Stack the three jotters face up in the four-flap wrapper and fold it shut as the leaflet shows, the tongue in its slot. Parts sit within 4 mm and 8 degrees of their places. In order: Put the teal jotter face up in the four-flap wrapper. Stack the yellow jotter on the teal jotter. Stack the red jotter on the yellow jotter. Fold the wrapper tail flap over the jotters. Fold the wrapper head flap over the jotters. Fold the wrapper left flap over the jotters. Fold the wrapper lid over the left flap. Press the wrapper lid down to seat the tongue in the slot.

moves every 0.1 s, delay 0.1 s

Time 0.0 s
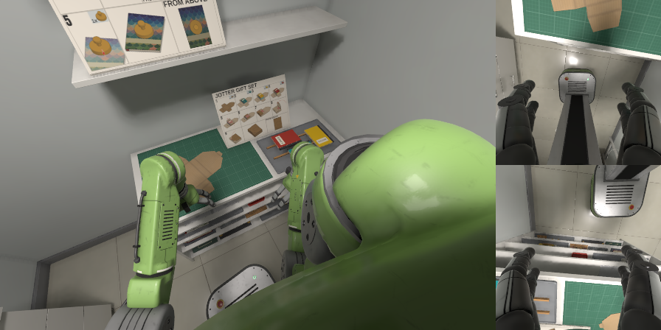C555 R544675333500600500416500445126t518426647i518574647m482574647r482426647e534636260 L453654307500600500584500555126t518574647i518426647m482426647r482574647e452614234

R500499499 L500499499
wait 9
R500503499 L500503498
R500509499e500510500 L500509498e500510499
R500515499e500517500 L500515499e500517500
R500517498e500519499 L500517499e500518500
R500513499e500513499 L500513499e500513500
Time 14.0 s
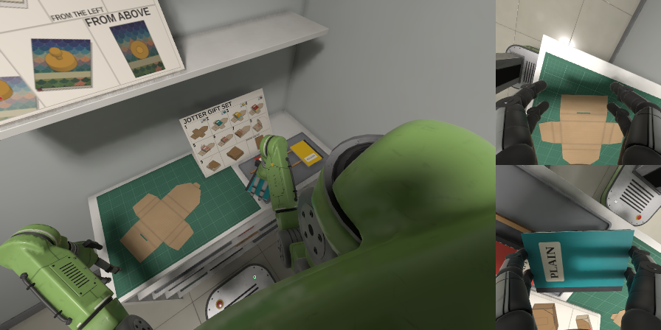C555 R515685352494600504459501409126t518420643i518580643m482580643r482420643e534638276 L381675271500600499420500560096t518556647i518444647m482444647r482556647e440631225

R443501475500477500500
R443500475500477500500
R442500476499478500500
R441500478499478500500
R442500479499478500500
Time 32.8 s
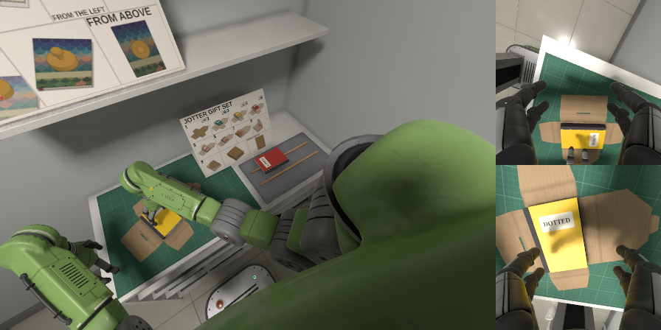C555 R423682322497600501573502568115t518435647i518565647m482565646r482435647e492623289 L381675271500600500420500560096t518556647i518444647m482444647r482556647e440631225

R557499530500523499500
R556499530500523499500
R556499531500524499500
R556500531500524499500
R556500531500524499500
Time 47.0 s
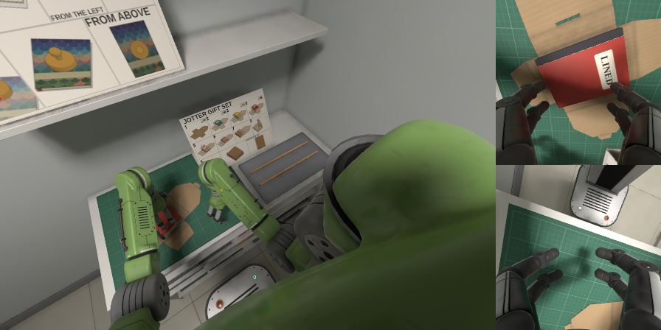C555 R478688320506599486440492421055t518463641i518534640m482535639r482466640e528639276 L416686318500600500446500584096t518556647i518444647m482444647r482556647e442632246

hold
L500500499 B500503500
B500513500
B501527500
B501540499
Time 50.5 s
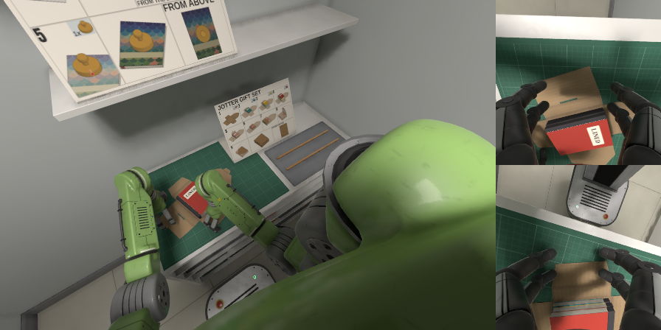C555 R474698315506599486437493423061t518461640i518538640m482539640r482457640e529643274 L416686318500600500446500584096t518556647i518444647m482444647r482556647e441633246

R495501490499506500500r500506500
R495501490499506501500r500507500
R495501491499505501500r500507500
R495501492499505500500r500507500
R494501492499505500500
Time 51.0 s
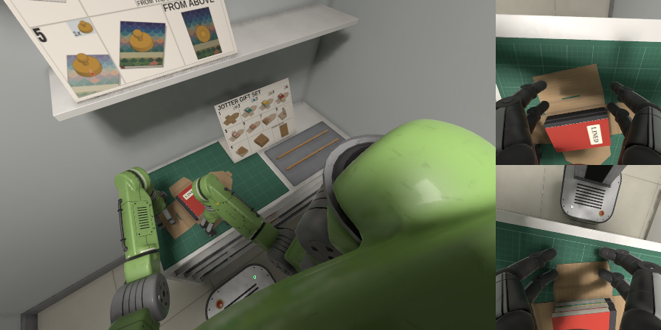C555 R471698311504599485429493430062t518461640i518538640m482539640r482460640e529644273 L416686318500600500446500584096t518556647i518444647m482444647r482556647e441633246

R494501492499505500500
R494500492499505500500r500505501
R494500492499506501500
R494501492499506501500
R494501492499505500500
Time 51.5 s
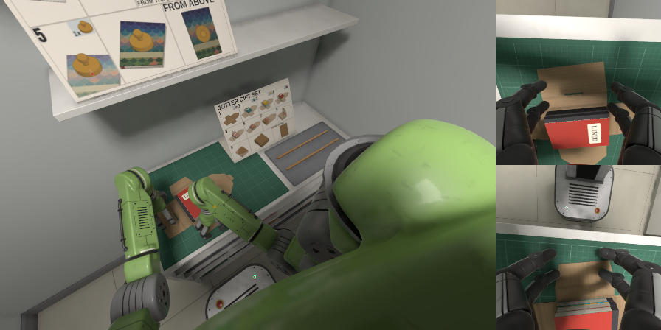C555 R467698307503599485422493437062t518461640i518538640m482539640r482462640e529644273 L416686318500600500446500584096t518556647i518444647m482444647r482556647e441633246

R494501492499505500500r500503500
R493501493499505500500
R494501493499505501500r500502500
R495501494499504501500
hold
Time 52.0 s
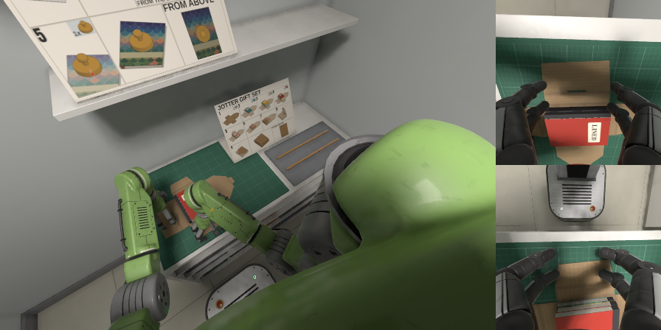C555 R464698304501599485417493445062t518461640i518538640m482539640r482462640e528644273 L416686318500600500446500584096t518556647i518444647m482444647r482556647e441633246

R499501498
Rr500503501
R500501498
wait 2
L499507497500499500500
Rr500504501 L497515494500497500500
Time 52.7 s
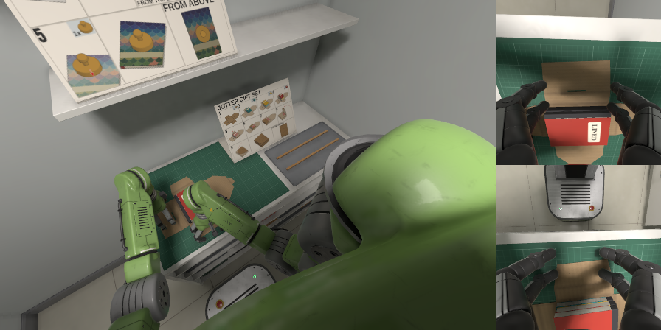C555 R463698304501599485416493446062t518461640i518538640m482539640r482460640e528644273 L416686318500600500445500584096t518556647i518444647m482444647r482556647e441633246

L496521491500496500500
Rr500505500 L495524490500496500500
L497521493
L499514497
R500501498 L500507499501499501500
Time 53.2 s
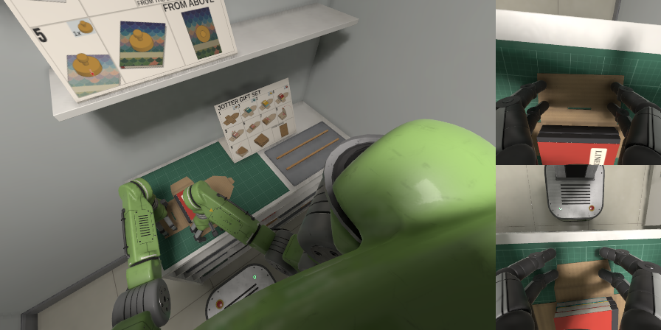C555 R463698304501599485416493446062t518461640i518538640m482539640r482460640e528644273 L414697315501600500441501581096t518556647i518444647m482444647r482556646e442636243

R500501498499499500500
R499501498499498500500
R499501498499498500500 L501504498500500500500
R499501498500498500500 Li500501500m500501500
R499501498500498501500r500507500
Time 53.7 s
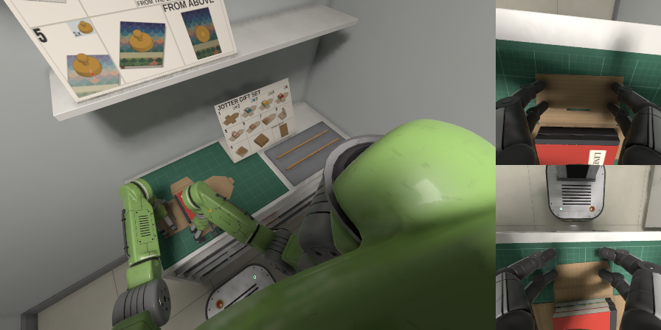C555 R463698304502599485417493444062t518461640i518538640m482539640r482459640e527644274 L413698315500600500440500580096t518556647i518443646m482443646r482556646e441636243

R498501499499497501500 Li500501501m500502501
R498501499 Li500502501
R498500499498499500500r500509500
R498499500497499499500r500510500
R498498500496499498500r500511500
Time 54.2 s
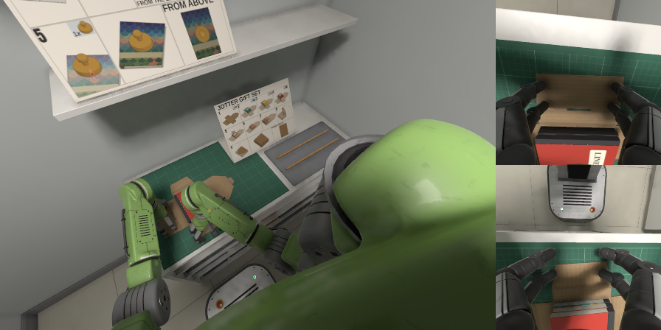C555 R462698304503599484419493442062t518461640i518538640m482539640r482458640e526644274 L413698315500600500440500580096t518556647i518444646m482444647r482556646e441636244

R498497500496499498500 Lr500500501
R498495501494499497500r500512499
R497493501492499495500 Lr500500501
R496492502492499494500r500512498
R495491502491500495500 Lm500502501
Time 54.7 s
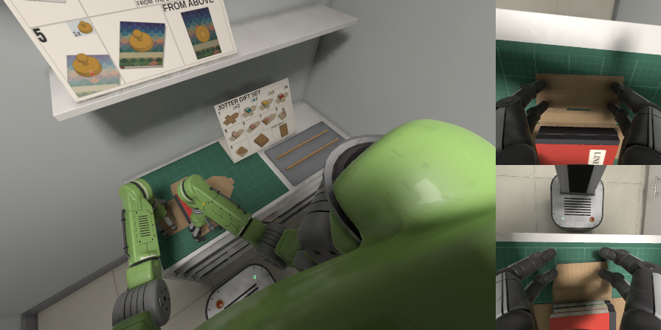C555 R462696304510596474418493443062t518461640i518538640m482539640r482459641e521642278 L413698315500600500441500581096t518556647i518444647m482443647r482556647e441636243

R495490503491500495500r500512497 Li500502501
R495490503491499494500r500513497
R495491503492499494500 Lm500503500
R495492504492499494500r500514497
R494492504491499494500r500514496 Lr500500499
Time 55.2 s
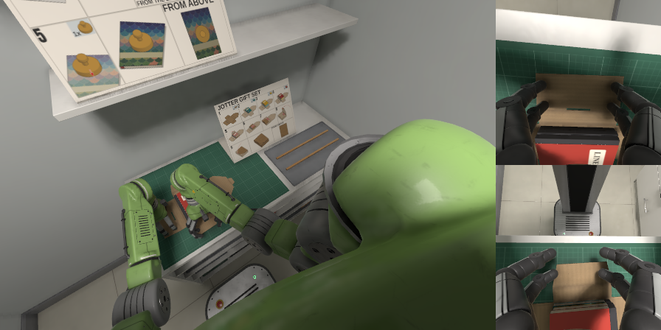C555 R461692305521588459417494444062t518461640i518538640m482539640r482459641e511634286 L413698315500600500441500581096t518556647i518444647m482444647r482556647e441636243

R494491504491499495500
R494491505492499495500 Li500502500
R493492505492499495500r500514496
R493492504491499495500r500514496 Lm500501500
R493493505491499495500
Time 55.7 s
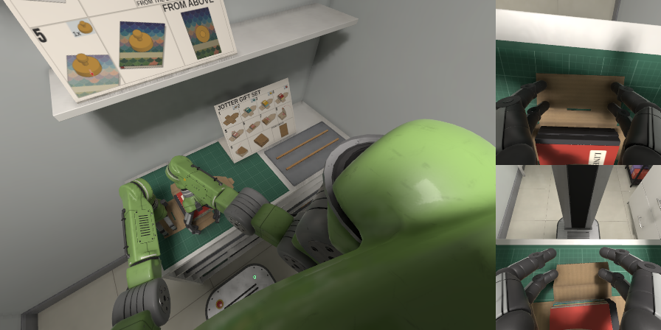C555 R460688307531577445417495445061t518461640i518538640m482539640r482459640e500621295 L413698315500600500441500581095t518556647i518444647m482445646r482557646e441636244

R493493505492500495500r500515497 Lr500498501
R493493505492500495500 L502504498m500500501
R493495505492499496500r500516497
R494495504494499497500 Li500501501
Rr500514497
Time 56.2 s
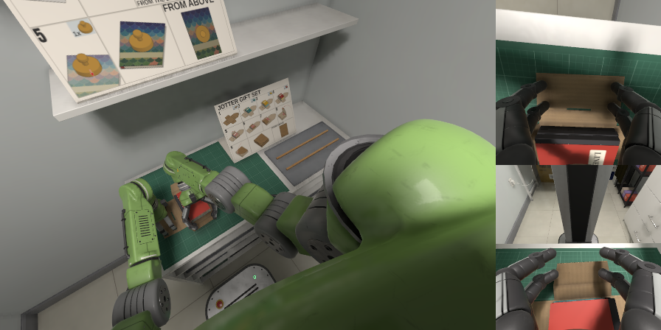C555 R457685309539564434416495446062t518461640i518538640m482539640r482467638e488612306 L414698315500600500441500580095t518556647i518444646m482445647r482557646e441636243

R500498500499500500500r500494502 Lr500498501
Rr500488503
hold
R502499501r500494501
R505495506502499501500 Li500501500m500499500r500498500
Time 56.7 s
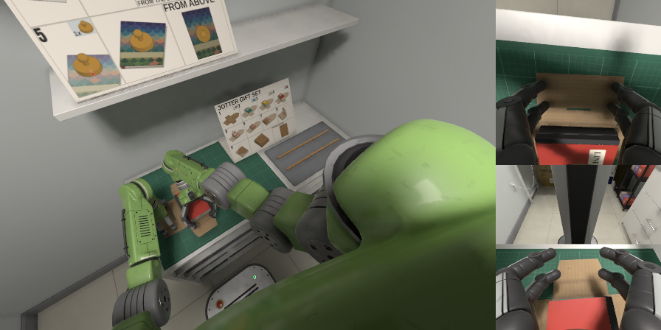C555 R457684310540562433416495446062t518461640i518538640m482539640r482464640e486611308 L414697315500600500441500580095t518556647i518444647m482445647r482556647e442636243

R507491513505499503500
R500491521513498507500
R491492528520497511500
R483493533523497513500e512509488
R478495537523498514500e508510492 Le501501499
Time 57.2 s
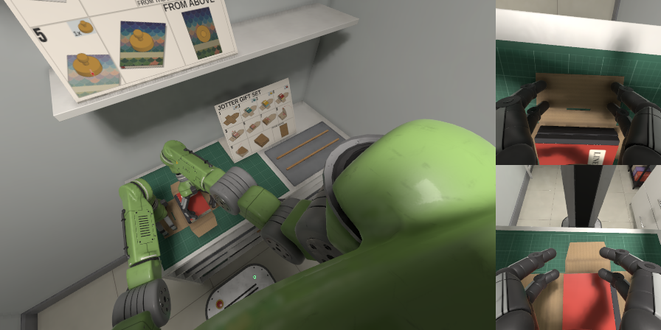C555 R457681319534578447418497443062t518461640i518538640m482539640r482461640e492611305 L414698315500600500441500580096t518556647i518444647m482444647r482556647e442636243

R473499539521499515500e503513498 Le501500499
R470503539518500515500
R469504539516501515500
R468504540516501515500 Lm500499500
R468505539516501515500
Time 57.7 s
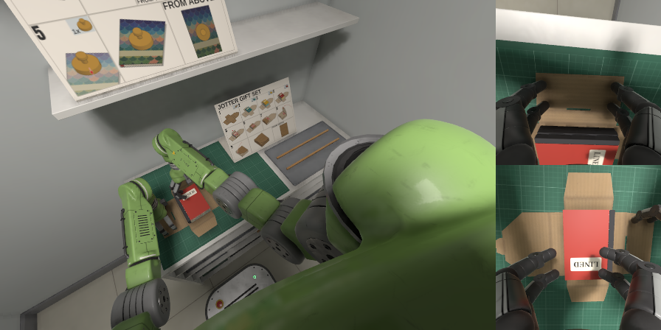C555 R439681344508598482420496441062t518461640i518538640m482539640r482461640e493616304 L414697315500600500441500580096t518556647i518444647m482444647r482556647e442635243

R468507538515500515500 Lm500499500
R470511537513500513500
R472515535511501511500 Lm500498500
R479516526507501507500
R488514516
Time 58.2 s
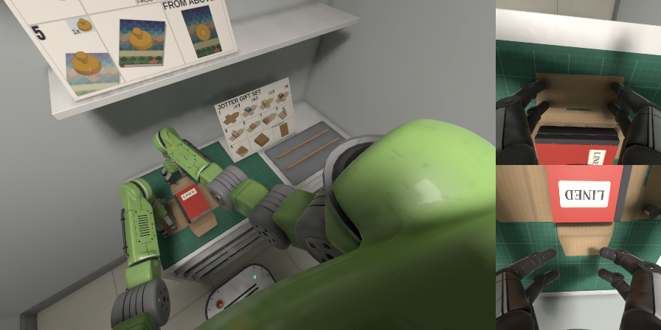C555 R422687364487599505420493440062t518461640i518538640m482539640r482461640e489616310 L414697315500600500441500580096t518556647i518444646m482444646r482556647e442635243

R495509507
R499504502501500501500
hold
hold
hold
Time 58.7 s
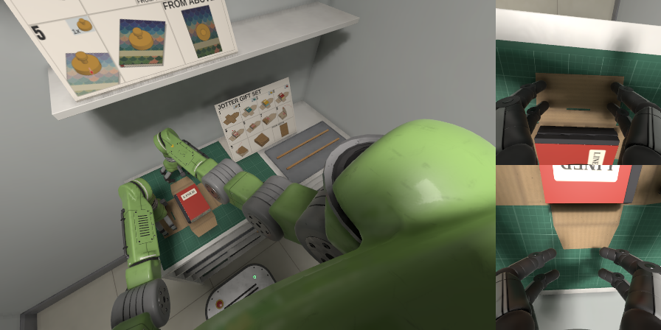C555 R420690368486599506420492440062t518461640i518538640m482539640r482461640e486613313 L414697315500600500441500580096t518556647i518444646m482444646r482556647e442635243

hold
hold
R501507498
R500515498500501500500
R500516499
R499512499e494489505
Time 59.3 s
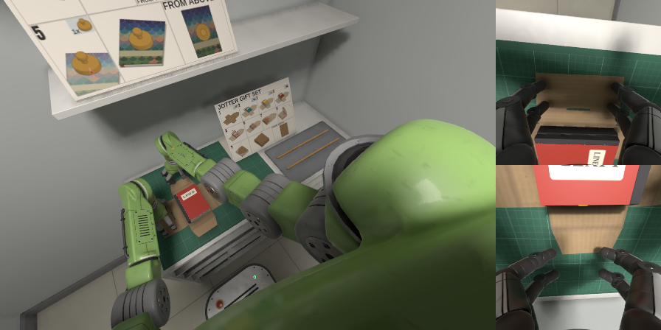C555 R420695367486599506420492441062t518461640i518538640m482539640r482461640e485613313 L414697315500600500441500580096t518556647i518444646m482444646r482556647e442635243

R498506497
R497502496
R497502495
R497502495
R497502495t500503500 Li500501501
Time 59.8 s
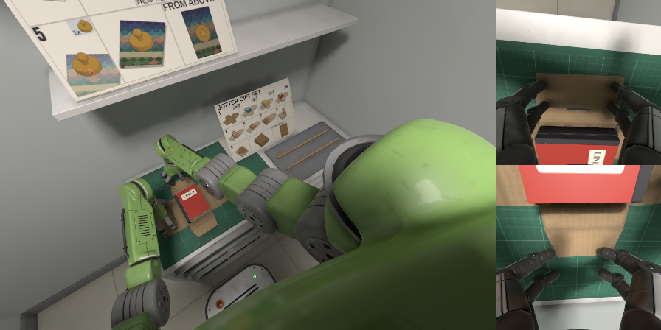C555 R418697367486599507420493441064t518459640i518538640m482539640r482461640e482609315 L414697315500600500440500580096t518556647i518444646m482444647r482556647e442635243

R498502495t500504500
R499501496501500502500 Lr500498501
R500500497t500504500
R501499497502501503500t500505500
R501497497503501504500
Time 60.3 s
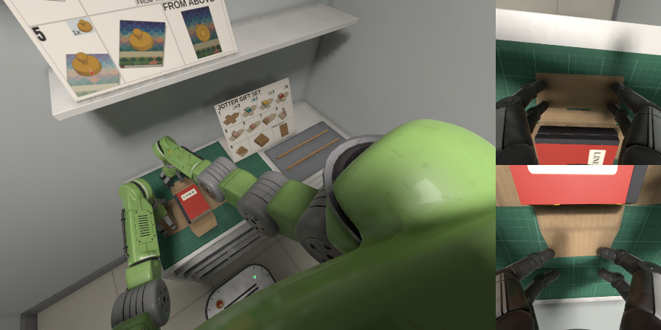C555 R417697366485598509420493441064t518459640i518538640m482539640r482461640e482611313 L414697315500600500440500580096t518556647i518444647m482443647r482556647e442635243

R501495496505500505500t500506499
R502493496507500506500t500506499 Lm500501500
R502492495508500506500
R502492495509500506500t500506499 Lr500499500
R502492494509501507500
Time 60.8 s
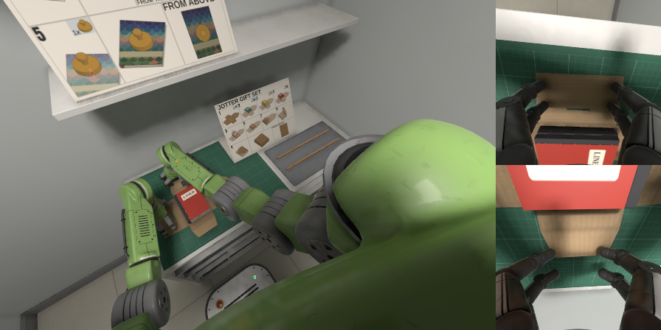C555 R418694365476595520421493439063t518460641i518538640m482539640r482461640e491623305 L414697315500600500440500580096t518556647i518444647m482443647r482556647e442635243

R502492494508501507500t501506499 Li500502500
R502492494508500507500
R503492493508500506500t501507498 Lm500501500
R503493493508501506500
R503494493508501507500
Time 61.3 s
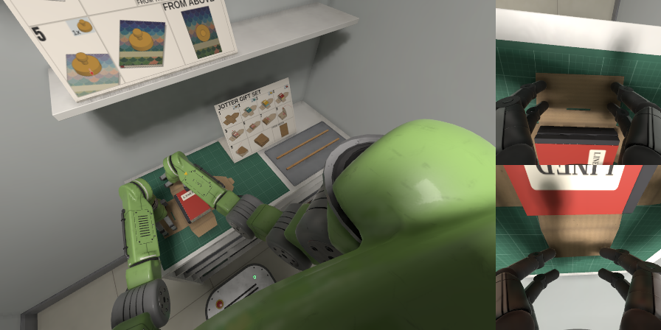C555 R419690363465587535422494438063t519460641i518538640m482539640r482461640e501632295 L414697315500600500440500580096t518556647i518444646m482443646r482556647e442635243

R503494492508501507500t500508498
R503493492508501507500
R504494491508501506500
R504494491509500506500 Li500502501
R503495491508500507500 Lm500502501
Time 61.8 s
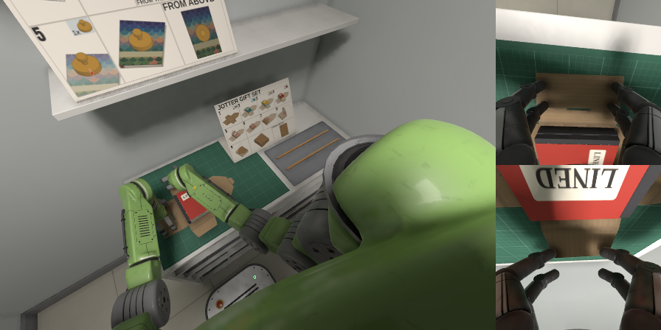C555 R420686361456575549422495437062t518460640i518538640m482539640r482461640e510638287 L414697315500600500440500580096t518556647i518444646m482444646r482556647e442635243

R503495492508501507500t500508498
R503496492507501506500
R503497493505500505500t500509498
R502498495503500503500
Rt501509498
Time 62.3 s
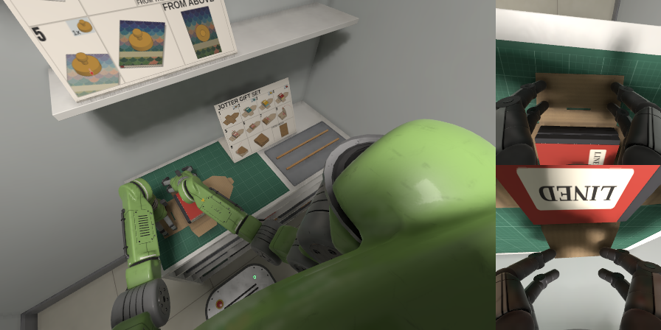C555 R422684359448563558423495436062t518461640i518538640m482539640r482461640e518642280 L414697315500600500440500580096t518556647i518444647m482444647r482556647e441635243

hold
hold
hold
R505496501499500499500t501503506i500506507m500506507r500494507 L501496498t500495500i500505500m500505500r500495500
R511492504499497496500t501496507i500512507m500511507r500488507 L501488498
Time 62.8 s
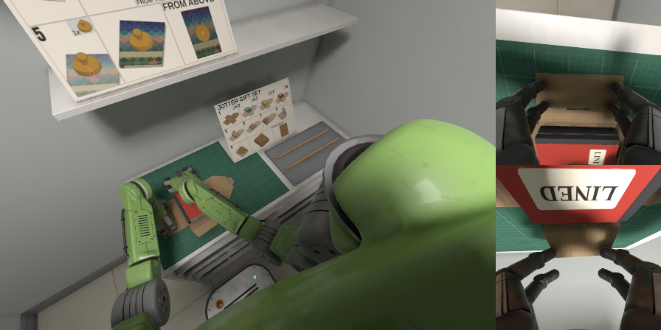C555 R422684359448562559423496436061t519461640i518538640m482539640r482461640e518642280 L414697315500600500440500580096t518556647i518444647m482443647r482556647e441635243

R512491505499491490500t500483507i500515505m500515505r500485505 L505481493502495501500i500504500m500504500r500495500
R509495503499485485500t499483502r500490501 L512480486504488501500t500498500i500505500m500505500r500495500
R507497501499482482500t499488499i500506500 L517484480505482501500r500495500
R507498500498481480500 L519490478506480501500t500498500i500505500m500505500r500495500
R507497501498481480500 L520493477506479501500t500497500i500505500m500505500r500495499
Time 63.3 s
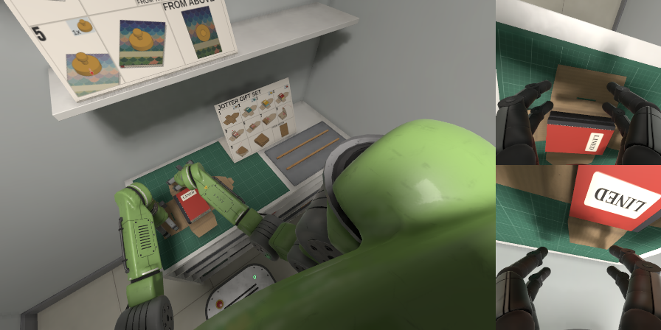C555 R427682361453576546441512420094t519445647i518555647m482555647r482445647e517640283 L419689309498600506426494567082t518550647i518452647m482452647r482548647e445636234

R506498502499481480500 L520494477505478501500t500496500i500505499m500505499r500495497
R506498502499481480500 L519494478505479501500t500496500i500505496m500505497r500495495
R506498501499481480500 L520495478506479500500t500496500i500506493m500505494r500495493
R506498501499481481500 L520495479507479500500t500497499i500504493m500505493r500495493
R506500502498480482500 L520496481507479500500t500496496i500504493m500504493r500496493
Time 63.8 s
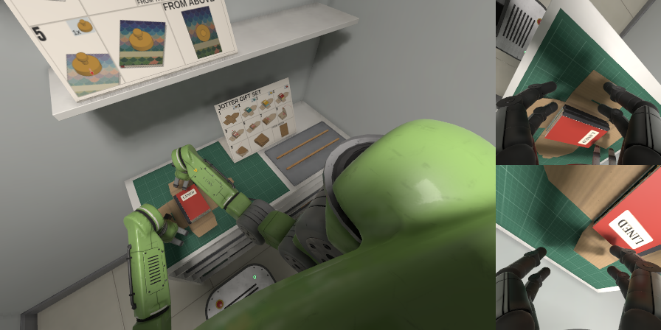C555 R431682361471591529481525405096t518444646i518556647m482555647r482445647e509633292 L429685297491598516406487531067t518545646i518461641m482460642r482538640e452640215

R505501503498478484500 L519498485507480500500t500495493i500504493m500504493r500496493
R505503504498476487500 L519501490508480500500t500495493i500505493m500504493r500496494
R504504506497475490500 L518503495510480499500t500495493i500505495m500504494r500495496
R504505506496475491500 L518505499512481499500t500496494i500505497m500505496r500495498
R504505506496474492500 L517506502512482499500t500496495i500504499m500505499r500496500
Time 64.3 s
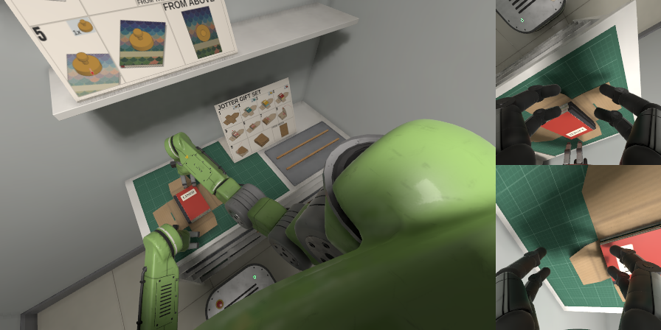C555 R434683364485598516529520406096t518444646i518556647m482556647r482445647e501626300 L439685292483595527402485491052t518536637i518468631m482468631r482531631e454641200

R503505506496474492500 L517507505513482499500t500496495i500504500m500504500r500495500
R503505506496475492500 L517508506513482499500t500496497i500505500m500505500r500495500
R503505506496475493500 L517508506513482498500t500496498i500505500m500505500r500495500
R503505506496475493500 L516508506513483498500t500496500i500505500m500505500r500495500
R503504505496476493500 L515507505512485499500t500497500i500505500m500505500r500495500
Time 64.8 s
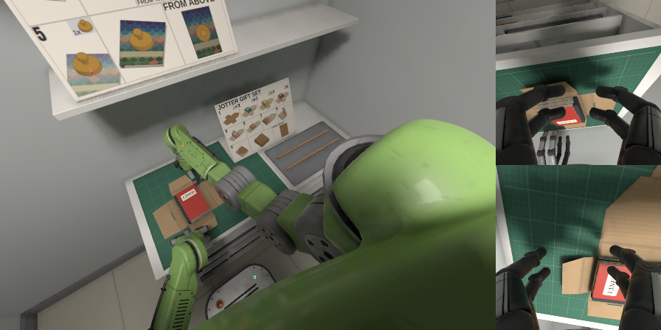C555 R435687367495600502572505430096t518444646i518556647m482556647r482445647e494617310 L448689295473587541411493456038t518530631i518475631m482475631r482524631e449642195

R503503503497481494500 L512505503509489499500t500494500i500505500m500505500r500495500
R502502502499488496500 L508503502506493499500i500505500m500505500r500495500
R501500501500494499500 L504501500503496499500t500495500i500505500m500505500r500495500
R501499500500498500500 L502501499t500496500i500505500m500505500r500495500
Lt500495500i500505500m500505500r500495500
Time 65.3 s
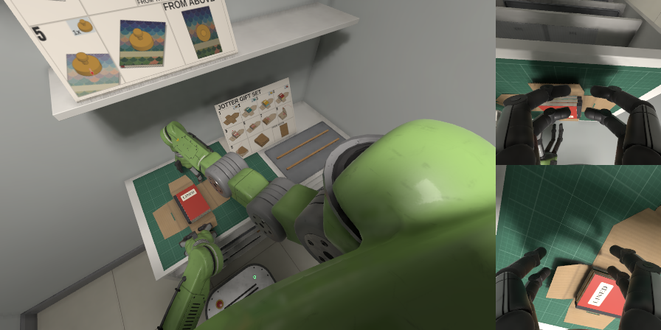C555 R436689368503600498587497451096t518444646i518556647m482556647r482445647e488609316 L452691297467582547419500442024t518523631i518483631m482482631r482517631e446643196

R501499499 Lt500495500i500505500m500505500r500495500
Lt500495500i500505500m500505500r500496500
Lt500495500m500504500r500497500
Lt500495500
Lt500495500
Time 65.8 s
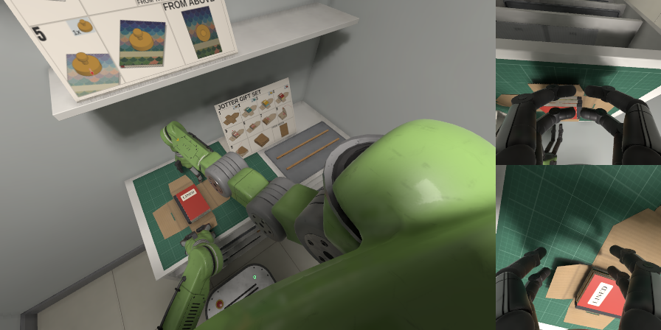C555 R436689368503600498587496451096t518444646i518556647m482556647r482445647e488609316 L452691297467582547419500442009t518515631i518489631m482489631r482510631e445643196

R501500499 L501500499t500499498i500503498m500503498r500497498
R501507498500499500500 L501506499500499500500t500498500i500501500m500501500r500499500
R500513498 L501512500r500501500
R500514498500499500500 L501513500i500499501m500499501r500501501
R500511498 L501510500500499500500t500499500i500499500
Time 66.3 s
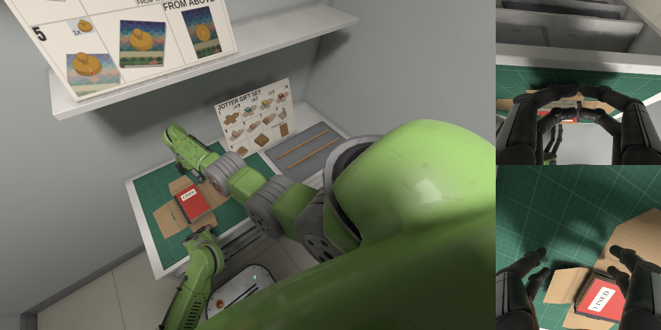C555 R436693368503600498587496452096t518444646i518556647m482556647r482445647e487609317 L452695297466582546419500441004t518511631i518491631m482491631r482509630e445643196

R501507497 L500507501
R502503497 L500505502
R503501496 L498503502
R504500495 L497501504
R505500494 L497500505
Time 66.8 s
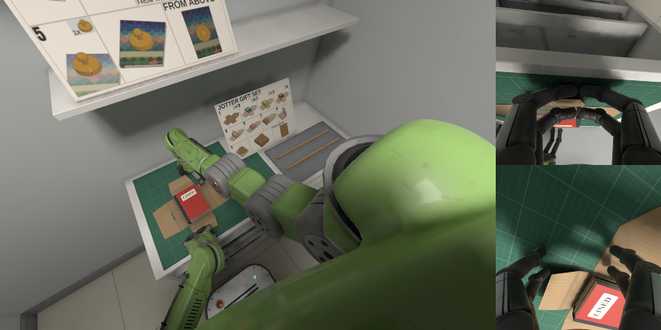C555 R437696367503600498588496452096t518444646i518556647m482556647r482445647e487611316 L451698298466582546420500440004t518510630i518490631m482490631r482510631e446644197

R504499495 L497499505
R503498497 L497497505
R502498497 L497496504
R501497498 L497495503
R502497498 L498495502
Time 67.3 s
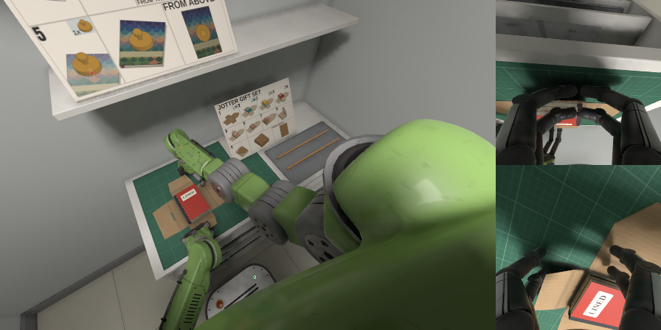C555 R438695365503600498588496452096t518444646i518556647m482556647r482444647e489613314 L449697301466582546420500441004t518510631i518490630m482490631r482510631e448644199

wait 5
Li500500501
L501500500
hold
hold
L501499499
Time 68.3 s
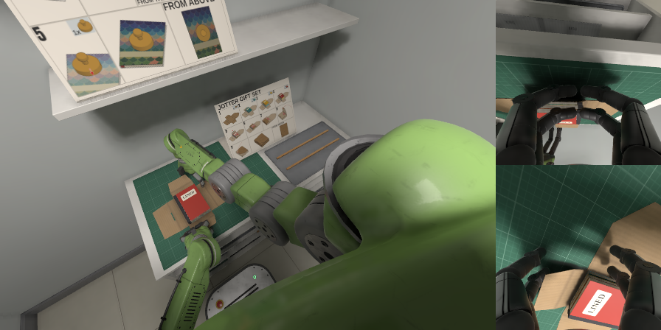C555 R438695365503600498588496452096t518444646i518556647m482556647r482444647e490613313 L449696302466582546420500440004t518510631i518490631m482490631r482510631e448644199

hold
R501497498r500501500 L500498501
R502494497499500499500 L498497504i500500499
R504491496497500498500 L496495505
R505489495496499498500 L496493506
R505486493496499498500 L496490506
R507484491495500498500 L495487507
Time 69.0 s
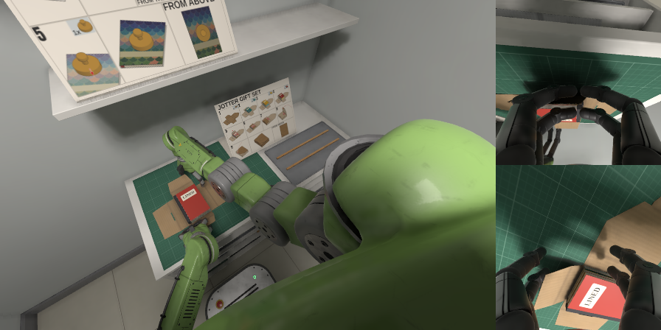C555 R439691364505600495588493453096t518444646i518556647m482556647r482444647e490612314 L447695304466582546420500441004t518510631i518490630m482490631r482510631e449644201

R509484489495501499500 L494486509
R510486487496501500500 L493487510
R512489484496502500500 L491489512
R513492481495504500500 L489492514
R513496480495506500500 L489494515
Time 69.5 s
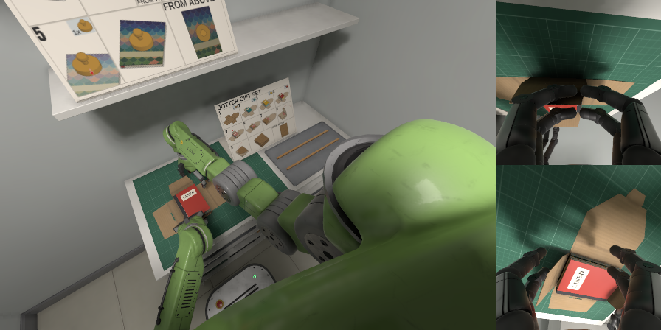C555 R443684358506599488587489452096t518444646i518556647m482556647r482444647e494613310 L444689309466582546420500441004t518510631i518490630m482490631r482510631e451644205

R512499482495507500500 L491497513
R510502484496508500500 L492500511
R507504485497509500500 L492501510
R505505486497509500500 L493502509
R504506487497510500500 L494502508
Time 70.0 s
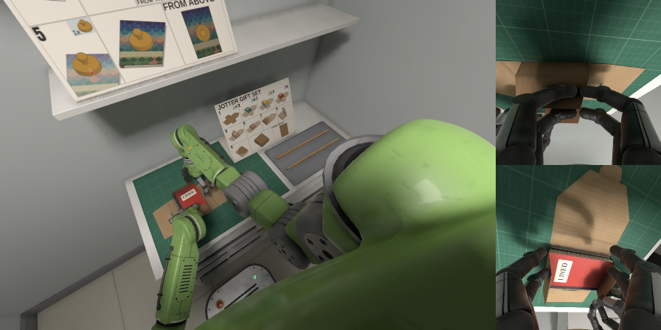C555 R449684348502598480579486441096t518444646i518556647m482556647r482443646e500617305 L438687317466582546420500440003t518509630i518490630m482490631r482510631e452645212

R503508489498510501500r500503500 L495504507
R501508491500510501500 L495506506t500501501
R500507492501509501500r500503501 L496506505
R500507493501508501500 L497506504i500500501
R500507494502507502500 L498504502
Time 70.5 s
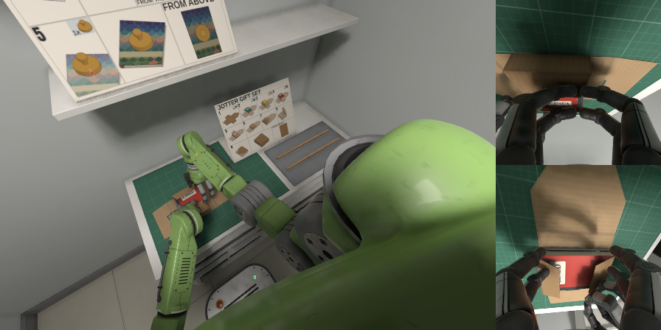C555 R449687343496598478567486427096t518444646i518556647m482556647r482444646e505623301 L435690321466582546420500440003t518509630i518490630m482490631r482510631e452645215

R500507495504505503500
R501506496505504504500 Lt500502501
R501506496506503505500 L500500499
R501506497506502504500
Lt500501501i500499500
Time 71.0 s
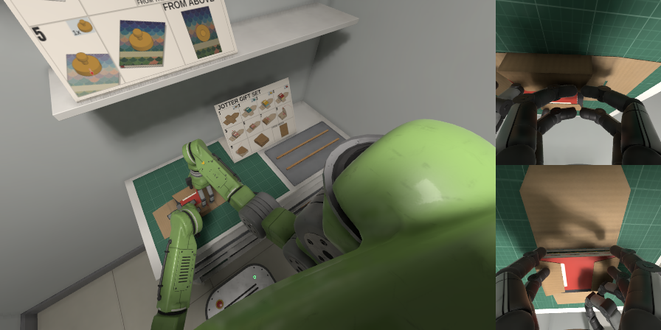C555 R449690341487598487560497420096t518444646i518556647m482556647r482444647e511628294 L434691322466582546420500440004t518510631i518490631m482490631r482510631e453645216

R500502499
hold
hold
Lt500500501
L499496497t500506501i500495500m500494500r500506500
